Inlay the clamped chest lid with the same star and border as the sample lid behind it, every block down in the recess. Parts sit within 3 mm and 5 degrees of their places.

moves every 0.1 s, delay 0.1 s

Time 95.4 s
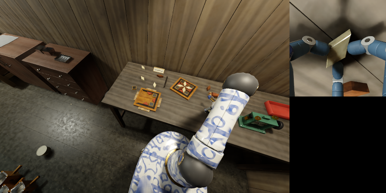C557 R632694336500600500600500494031t500477632i520512632m479512632e583573307

Ri498499499m502499499
R500497500
R500493500
R500489500
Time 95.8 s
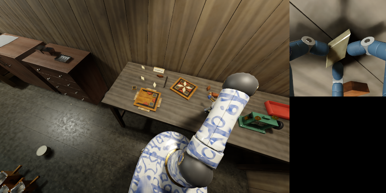C557 R632694335500600500600500494030t500478632i520512632m480512632e583572306

R500486500
R500490500
hold
hold
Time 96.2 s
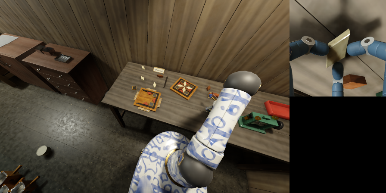C557 R632689336500600500600500494030t500477632i520512632m480512632e582570306

R488494503500498500500
R473488508500494500500
R455489513500488500500
R442494517500482500500
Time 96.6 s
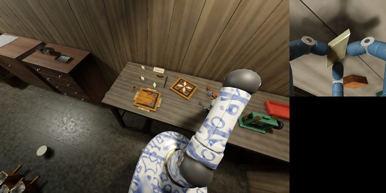C557 R624686338500600500600500500030t500478632i520512632m480512632e575565305

R435496520500477500500
R433496520500474501500
R434497520499472501500
R434497520499470501500
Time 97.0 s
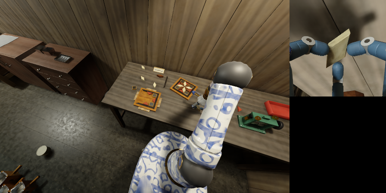C557 R597685346500600500594500534030t500478632i520512632m480512632e561559306

R434497520500468500500
R434497519500467500500
R434497520500467501500
R433497521500468501500
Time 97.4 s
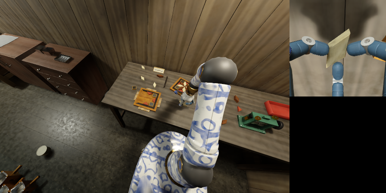C557 R569683354501600500568500573030t500478632i520512632m480512632e549557307

R434496520500469500500
R434497519500470500500
R433498520500472501500
R434499520500475501500
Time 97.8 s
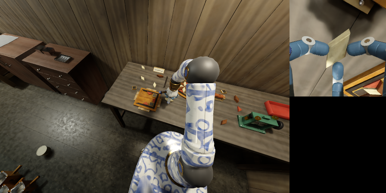C557 R541682362500600500529500596030t500478632i520512632m480512632e537559309

R438501518500479500500
R445504516500483500500t500502499i500498500m501498500
R461511512500490501500
R477515507501495501500
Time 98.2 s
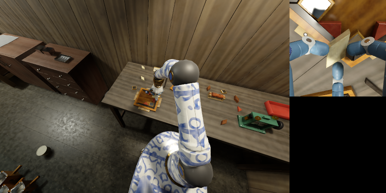C557 R516683370500600499500501600030t500477632i520512632m480512632e527566313

R491511503
hold
R501500500500500500500
hold
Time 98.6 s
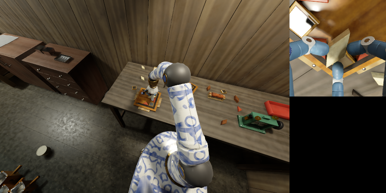C557 R512687371500600500498500600030t500477632i520512632m480512632e526568314

hold
R500499500500499500500
R501499500500497500500
R501500500
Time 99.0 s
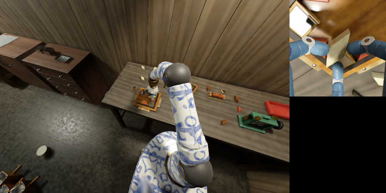C557 R512687371500600500497500600030t500477632i520512632m480512632e526568314

R501501500
R500503500
R500505500
R500507500
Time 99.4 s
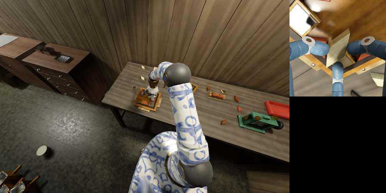C557 R512688371500600500495500600030t500477632i520512632m480512632e526569314

R500509500
R501507500
R502504500
hold
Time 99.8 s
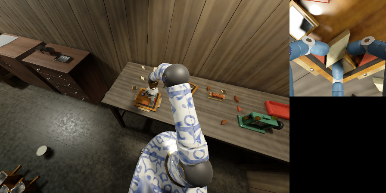C557 R512691371500600500495500600030t500477632i520512632m480512632e526570315

hold
hold
Rt500501500i499500500m500499500
Rt500501500i499500500m501500500
Rt500499500i501500500m499501500
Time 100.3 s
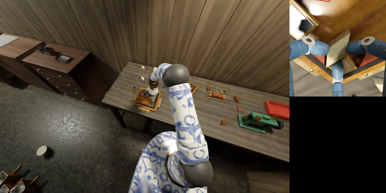C557 R512691371500600500495500600030t500478632i520512632m480512632e526570316

Rt500498500i502501500m498501500
Rt500497500i503501500m497501500
Rt500497500
hold
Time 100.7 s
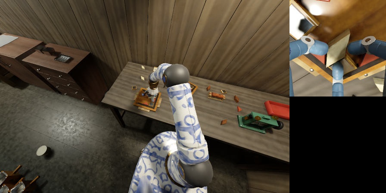C557 R512691371500600500495500600034t500475632i522513632m478513633e526570316

hold
R500497499
R500492499
R500488500
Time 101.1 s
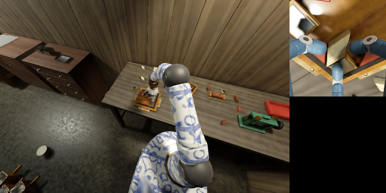C557 R512690370500600500495500600037t500474632i523513632m477513633e526569315

R500485500
R500487500
hold
hold
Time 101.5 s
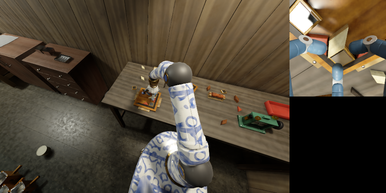C557 R512685371500600500495500600037t500474632i523513632m477513633e527567313

hold
hold
hold
B503503500
B509509500
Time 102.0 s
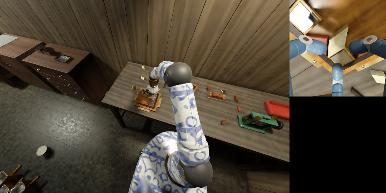C557 R512685371500600500495500600037t500474632i523513632m477513633e526567314

B517516500
B523522501
B529527501
B534531501
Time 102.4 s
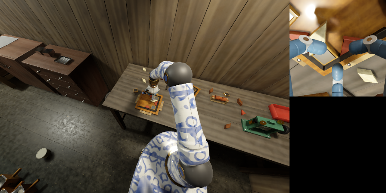C557 R512685371500600500495500600037t500474632i523513632m477513633e526567314

B538535500
B541539500
B543541501
B544541501
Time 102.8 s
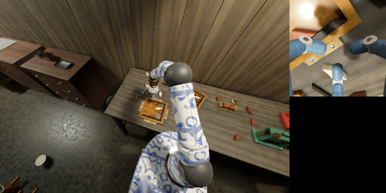C557 R512685371500600500495500600037t500474632i523513632m477513633e527567313

B543541501
B542540501
B540538501
B537535501
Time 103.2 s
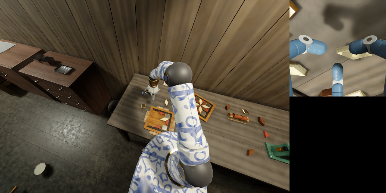C557 R512685371500600500495500600037t500474632i523513632m477513633e527567313

B533531500
B528526500
B521520500
R501499499 B515514501
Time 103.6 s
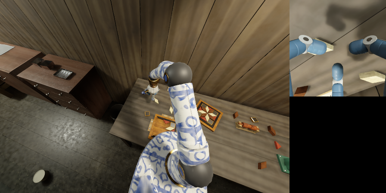C557 R512686370500600499495501600037t500474632i523513632m477513633e527567313

B508507501
hold
hold
hold
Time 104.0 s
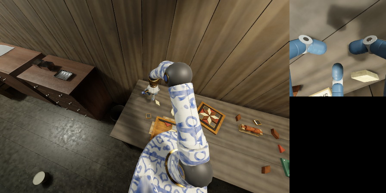C557 R512685371500600500495500600037t500474632i523513632m477513633e526567313

hold
R503497507500491500500t500498500i502501500m498501500
R506495513500482500500t500496500i503502500m497502500
R507496518500472500500
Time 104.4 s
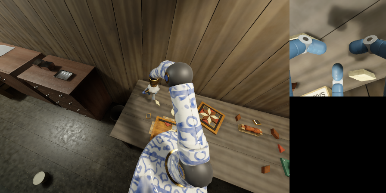C557 R514684373500600500482500598040t500472632i524514632m476514633e529568314

R508498520500464500500
R508500520500460500500i501501500
R508501519500459500500
R507501517500459500500
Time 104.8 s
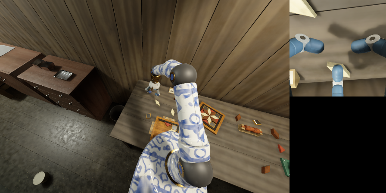C557 R517684382500600499433500574044t500470632i526515632m474515633e535573319

R507501517500458500500
R507501517500458500500
R507501517500459500500
R507501517500459499500
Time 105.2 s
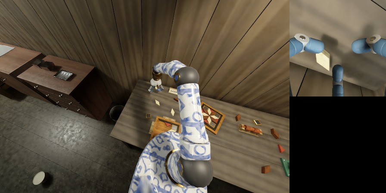C557 R520685389500600499402500522044t500470632i526515633m474515633e541580323

R507501518501459499500
R507502519500462500500
R508503519500465500500
R507506516500473500500
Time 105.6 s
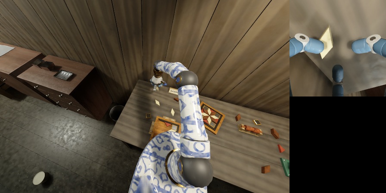C557 R523686397500600499406500466044t500470632i526515633m474515633e544590326

R505506512501482500500
R503504507501490500500
hold
hold
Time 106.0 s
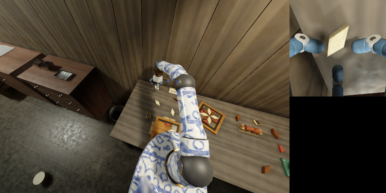C557 R524687400500600500413500450044t500470632i526515633m474515633e545595327

hold
R500505500500501500500
R499511500500502500500
R499514500500503500500
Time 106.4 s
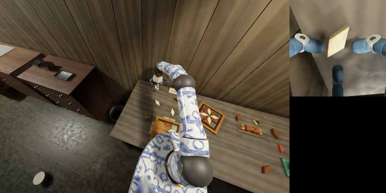C557 R524690400500600500413500451044t500470632i526515633m474515633e544596328

R500513500
R500510500
R500507500
hold
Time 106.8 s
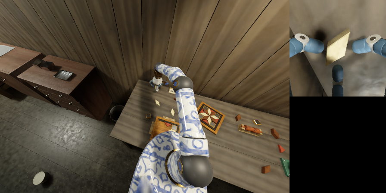C557 R524694400500600500412500453044t500470632i526515633m474515633e544599328

hold
Ri498499500m503499500
Rt500506500i493496500m507496500
Rt500510500i490494500m510494500
R500500500t500511500i494496500m504497500
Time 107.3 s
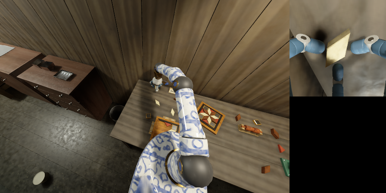C557 R524694400500600500412500453032t500475632i521512633m480512633e544599328

Rt500503501i496497500m505497500
Rt500498499i498498498m502498498
Rt500498498i497497497m504497497
R500498500m503498497
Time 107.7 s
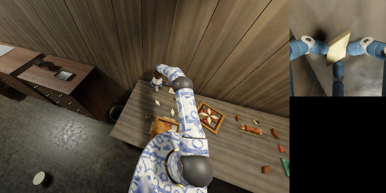C557 R524694400500600500412500453029t500475632i518511632m482511632e544599328

R500494500t500503499i497498499m502498499
R500488500i498498500
R500486500
R500490500t500502499m501498500
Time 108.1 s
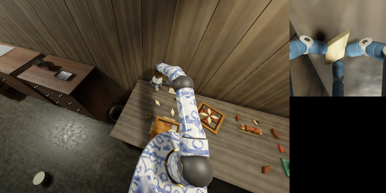C557 R524690400500600500412500453027t500475632i517511633m483510632e544596328

Ri499497499
hold
hold
R495492488500501500500
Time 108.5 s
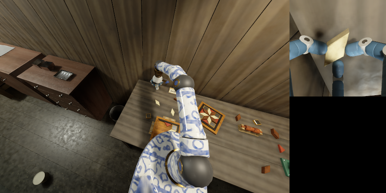C557 R524689400500600500412500453027t500475632i517510633m484510632e544596328

R489485474500503500500
R481484456500505500500
R475488443500507500500
R472490436499508500500
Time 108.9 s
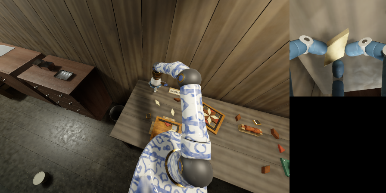C557 R516684384500600501409501459027t500475632i518510633m484510632e544576321

R471492435499509501500
R471494435499511501500
R471495434499512500500
R470495434499511500500
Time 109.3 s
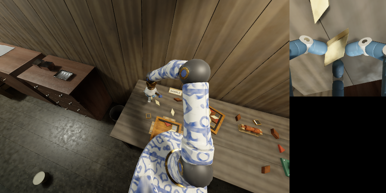C557 R505681356500600501404501473027t500475632i518510633m484510632e537559309

R470495434499511501500
R470495434498511501500
R470495435498510500500
R472496438499508500500
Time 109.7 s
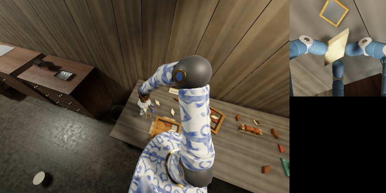C557 R493679328500600500401500488027t500475632i518510633m484510632e526549297

R474498444499507500500
R480503457499505501500
R487508471
R494507486499501500500
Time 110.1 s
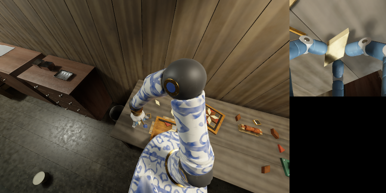C557 R485680310500600501400500496027t500475632i518510633m484510633e518546288

hold
hold
hold
B500497500
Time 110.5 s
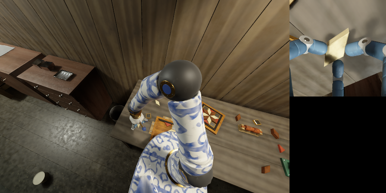C557 R484681309500600500400500496027t500475632i518510633m484510633e517546289

B499490500
B499478500
R501499499 B499467500
B499457501
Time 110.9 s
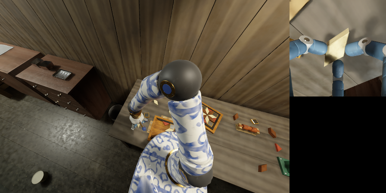C557 R484681309500600500400500496027t500475632i518510633m484510633e517546289

B498451501
B498446501
B497443500
B498443501
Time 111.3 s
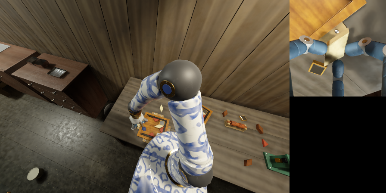C557 R484681309500600500400500496027t500475632i518510633m484510633e517546288

B498447501
B498452501
B498460500
B499470500
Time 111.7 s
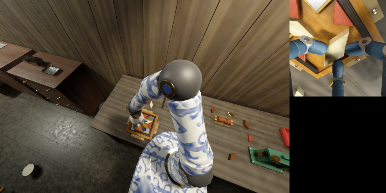C557 R484681309500600500400500496027t500475632i518510633m484510632e517546289

B499481500
B500491500
hold
hold
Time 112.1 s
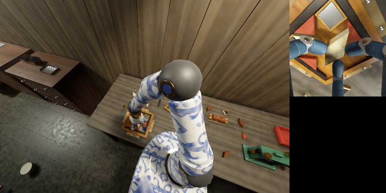C557 R484681309500600500400500496027t500475632i518510633m484510633e517546289

hold
hold
hold
hold
R500511499500499500500
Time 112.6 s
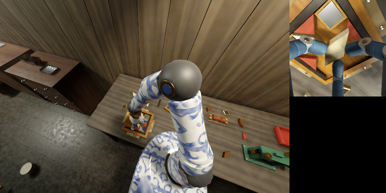C557 R484681309500600500400500496027t500475632i518510633m484510632e517546289

R500520499500498500500
R500518500
R500510500
R500506500
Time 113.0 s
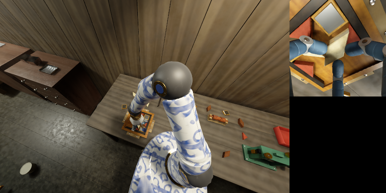C557 R484687308500600500400500495027t500475632i518510633m484510633e513550292

R500506500
R500507500
R500507499
R500506499
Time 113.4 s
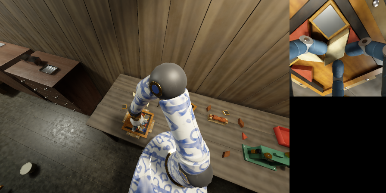C557 R484690308500600500400500494027t500475632i518510633m484510633e511552293

R501504498500501500500
hold
hold
hold
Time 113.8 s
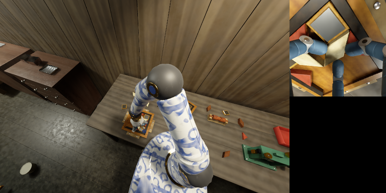C557 R484691308500600500400500495027t500475632i518510633m484510633e510553293

Ri499498499m500498499
Rt500501500i500499500m500499500
Rt500499500i501500500m499500500
Rt500498500i501501500m499501500
Rt500497500i502501500m498501500
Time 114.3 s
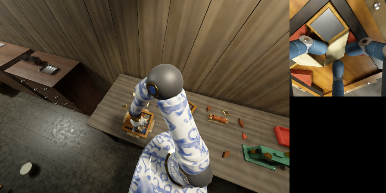C557 R484691308500600500400500495028t500475632i518510633m483510633e510553293

Rt500499500i503502500m496502500
Rt500502500m496502500
Ri502501500
R500499500
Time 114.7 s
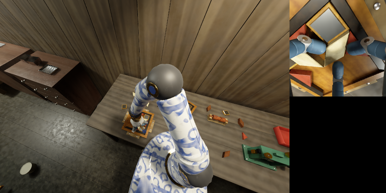C557 R484691308500600500400500495033t500474632i521512633m480512633e510553293

R500495500
R500490501500499500500t500503500i498499500m502498500
R502488507500493500500i497498499m503498499
R504488514500485500500i498499500m502499500
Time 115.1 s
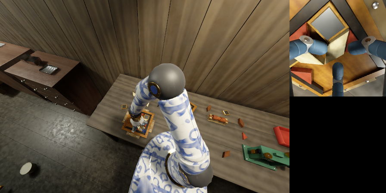C557 R484689308500600500400500494031t500476632i520512633m480512633e513551293

R505492521500473500500i498499499m502499499
R506497524500463500500t500501500i498498499m502499499
R506500525500458500500t500499500i499499500m501500500
R506500525500457500500t500500501i501500501m499500501
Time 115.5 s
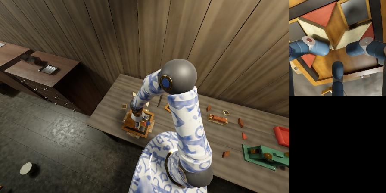C557 R486686317500600500412500452026t500478632i518510632m482510632e522553299

R506500524500459499500i501501501
R506502523501463499500t500501500
R505505520501471500500
R504506516500480500500
